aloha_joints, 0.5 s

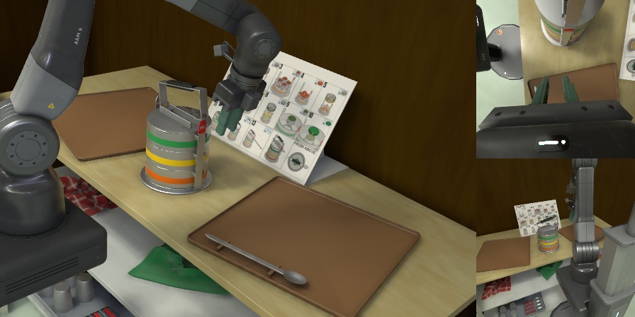R joints 18 27 88 16 71 -118, 465 -137 987, -2 28 -96, 100 7 0, 26. Torso joints 434. Base. Camera -431 -1011 1552, 65 60 -46, 71 -69 10
[0.314, 0.478, 1.541, 0.277, 1.238, -2.060, 0.23, 0.434, 0.000, 0.000, 0.000]

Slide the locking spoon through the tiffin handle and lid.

[0.580, 0.694, 1.406, 0.333, 1.345, -2.398, 0.23, 0.434, 0.000, 0.000, 0.000]
